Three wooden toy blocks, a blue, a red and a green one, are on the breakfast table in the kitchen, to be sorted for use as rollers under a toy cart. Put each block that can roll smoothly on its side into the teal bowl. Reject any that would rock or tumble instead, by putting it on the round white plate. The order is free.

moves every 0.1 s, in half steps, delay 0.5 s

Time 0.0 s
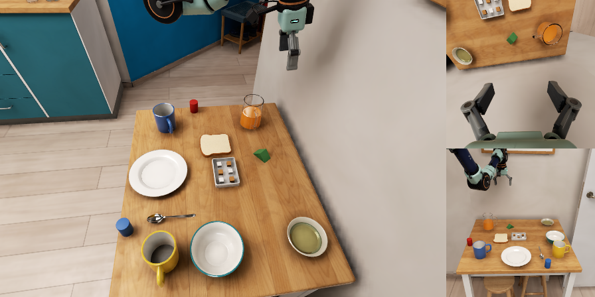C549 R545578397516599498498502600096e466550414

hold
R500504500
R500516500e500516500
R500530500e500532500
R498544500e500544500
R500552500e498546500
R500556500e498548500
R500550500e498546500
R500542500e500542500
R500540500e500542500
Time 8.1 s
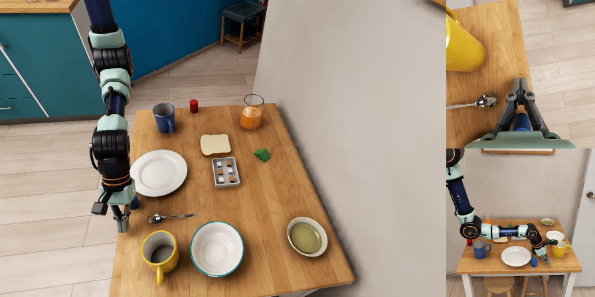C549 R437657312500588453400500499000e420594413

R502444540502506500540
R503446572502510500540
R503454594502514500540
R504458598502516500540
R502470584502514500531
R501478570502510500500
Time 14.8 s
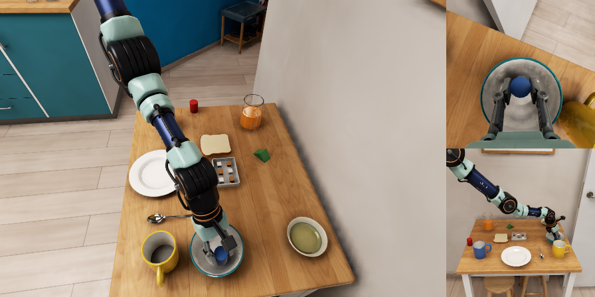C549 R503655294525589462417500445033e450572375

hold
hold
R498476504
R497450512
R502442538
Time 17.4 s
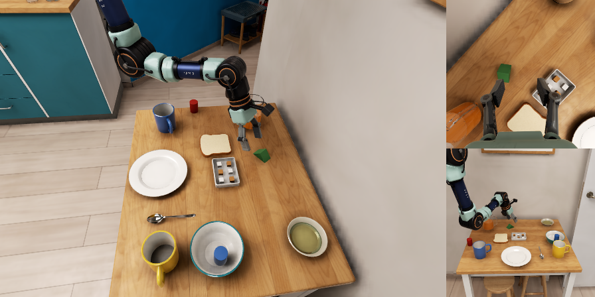C549 R530640383535590473441499419062e436593419

hold
hold
R508516495
R515534490
R519544486
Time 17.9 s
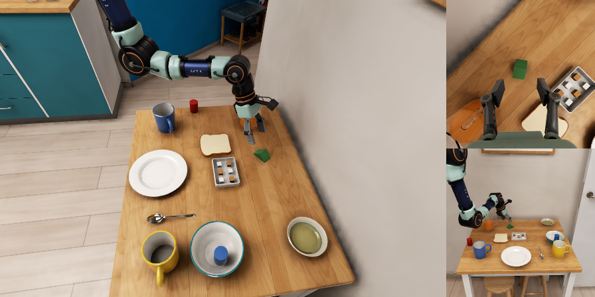C549 R533644389536590475443500418063e438592420

R517544486
R517542488
R515538490
R511530493
R509524493
R507518493
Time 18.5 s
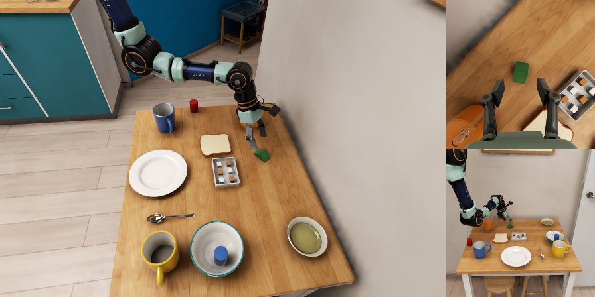C549 R536650387536590475443500418062e442591419

R506512495500500500460
R502508498500500500460
R502504500500500500460
R500502500500500500460
R500500500500500500462
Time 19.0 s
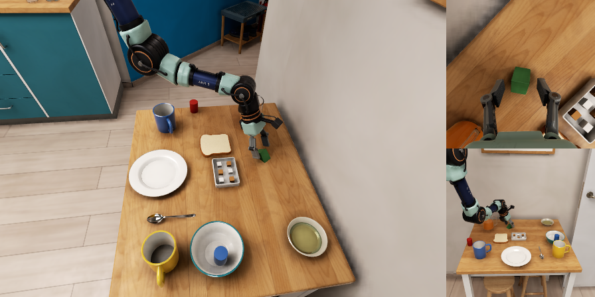C549 R540659385536590475443500418063e447590417

hold
hold
R496480500
R488460497
R459450490500504500500
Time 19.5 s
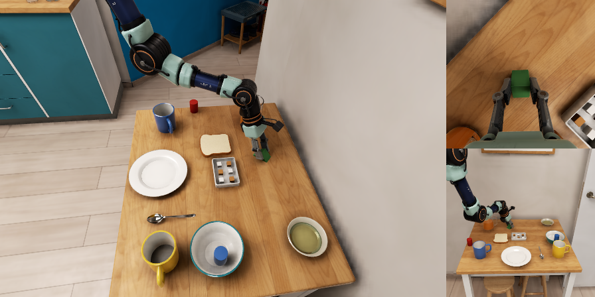C549 R540660384536590475443500418034e447589417

R430452479500510500500
R403464473500514500500
R393472470498518500500
R389480471498520502500
R388484469498520502500
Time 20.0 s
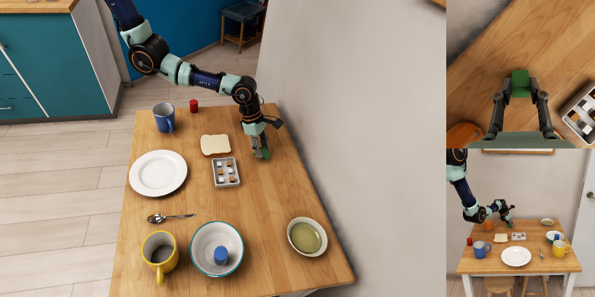C549 R539655384536590475443500418034e442591418

R386488467500520500500
R384492467500520500500
R384494469498520502500
R386496469498520502500
R384498469498520502500
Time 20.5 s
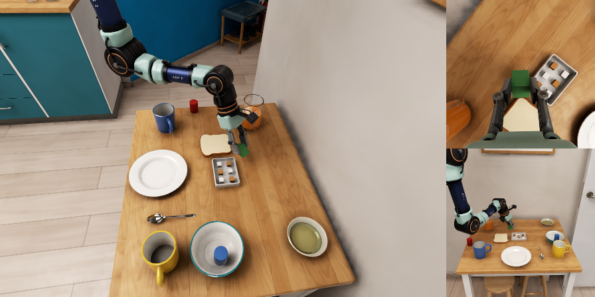C549 R513647378533590470432500427034e421595423

R386500469498520502500
R389504471498520502500
R391506471498518500500
R399510474498514500500
R415514478498512502500
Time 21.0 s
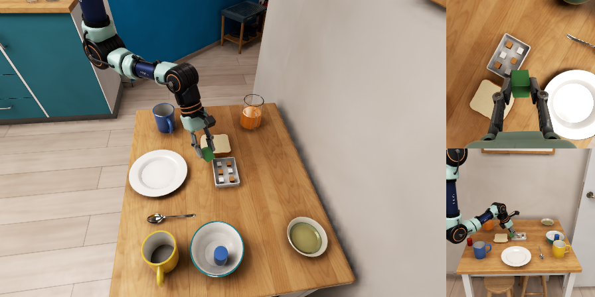C549 R484644370528590466421501439034e404593434

R444520485
R469520491
R486514497
hold
hold
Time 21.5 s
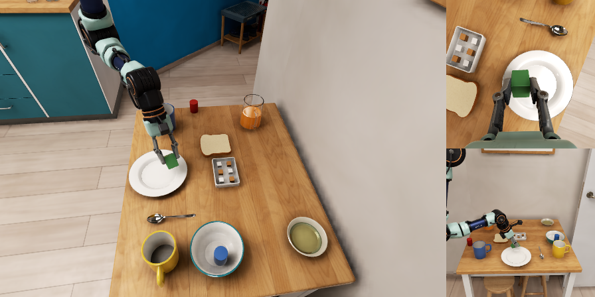C549 R457646363523590462413501450034e401590449

hold
R500516498
R500530498
R500534500
R500530502
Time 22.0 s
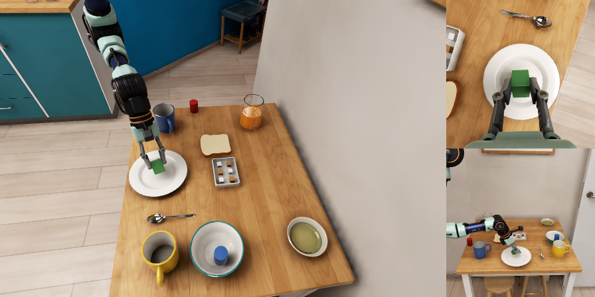C549 R451649362521590461412500452034e403590451

R500526500
R500520500
R500516500
R500510500
R500506500
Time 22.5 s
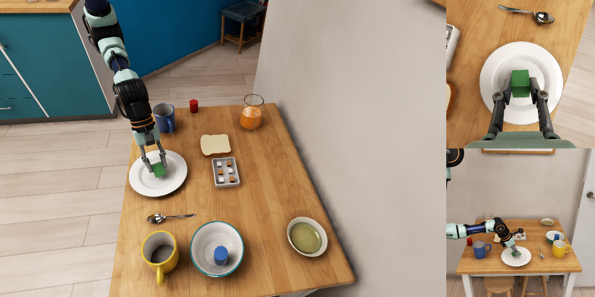C549 R451655361521590461412500452034e403590450

R500502500500500500513
hold
hold
hold
hold
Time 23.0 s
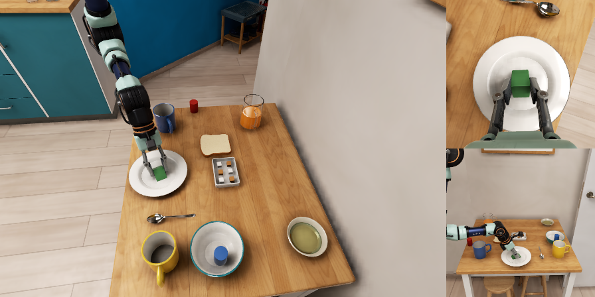C549 R451659361521590461412500452034e403590450

hold
R496476504
R497452510
R511438533500492500500
R528438556502484500500
R537448573502474500500
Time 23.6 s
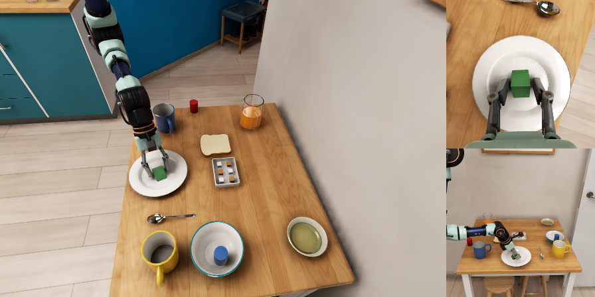C549 R451659361521590461412500452047e403590450

R540460580502466502516
R539470587502462502500
R535474591502460500500
R529478594502460500500
R525480596502462500500
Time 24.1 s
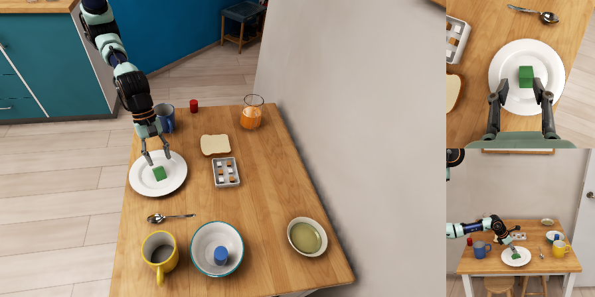C549 R454647369524590463416500446047e395587454

R521482596502462500500
R518484599504460500500
R514486599504460500500
R508490602502460500500
R504492600502462500500
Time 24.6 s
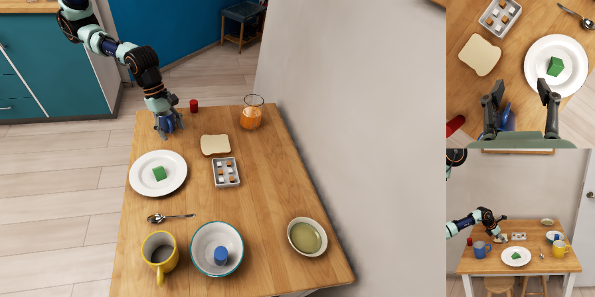C549 R463639392533590472437499422063e377583447

R498496599502462500500
R494500603502460500500
R490504599504462500500
R490512587504470500500
R491520571502480500500
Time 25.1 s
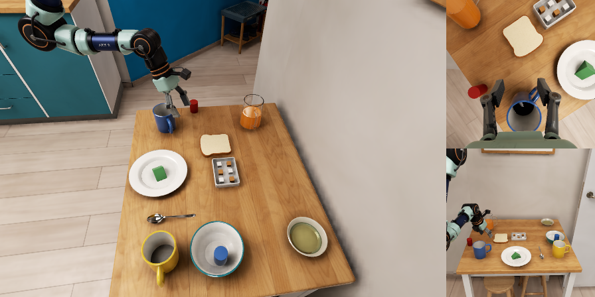C549 R467635416540590484466499406063e367580420

R499524546502488502500
R504524524
R503516510
hold
hold
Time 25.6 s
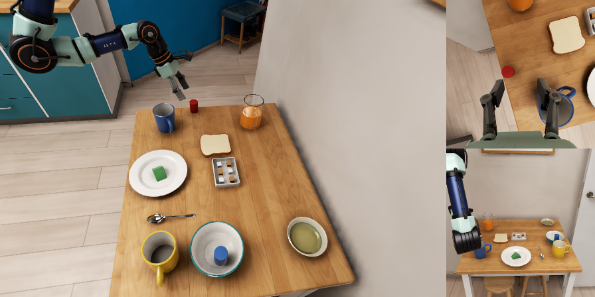C549 R465636440543590497495499400063e380581395

hold
R508518499
R516536498
R520544500
R520544500
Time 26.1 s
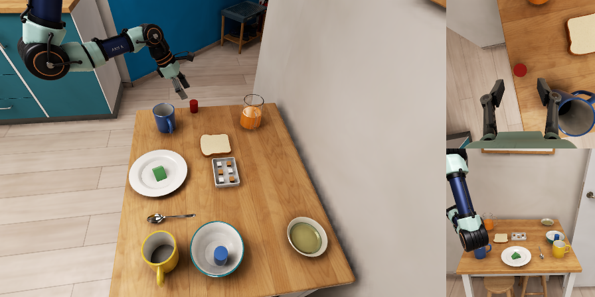C549 R466640444542591499498500400063e383583396

R520542500
R518536498
R514530499
R512526499
R508518501
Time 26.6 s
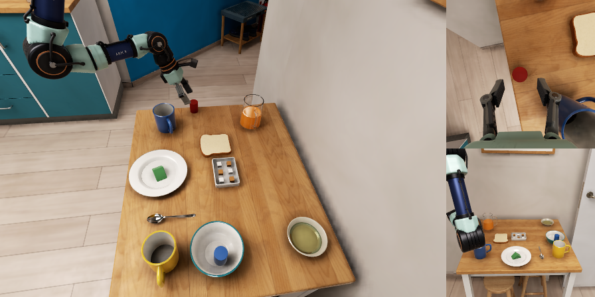C549 R469647444542591499498500400063e383584399

R506512501
R502506500
hold
hold
R500500500500500500460
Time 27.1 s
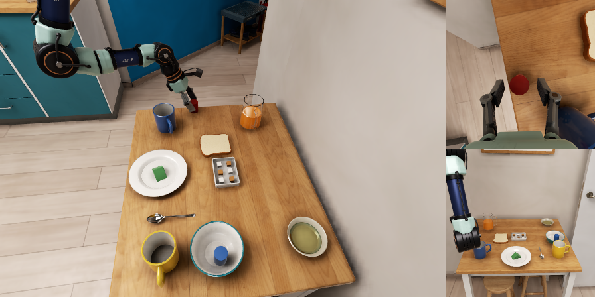C549 R473656444542591499498500400063e385587405

R500500500500500500460
R500502500500500500460
R500502500500500500460
R500500500500500500460
R500500500500500500466
hold
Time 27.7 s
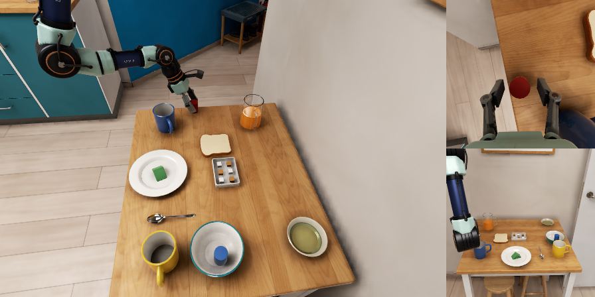C549 R474657444542591499498500400062e386587405

hold
hold
R502480498
R501458492
R505440471500504500500
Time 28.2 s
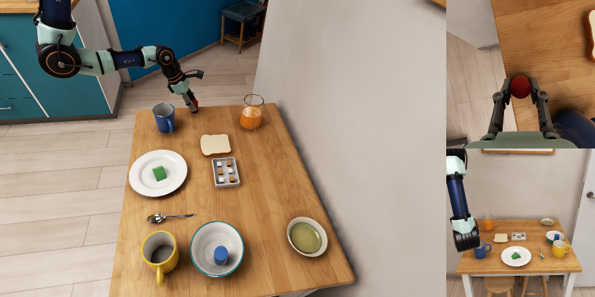C549 R474657444542591499498500400033e386587405

R509436445500508500500
R516440420500514500500
R517454404498520498500
R520464396498524498500
R519472390496524500500
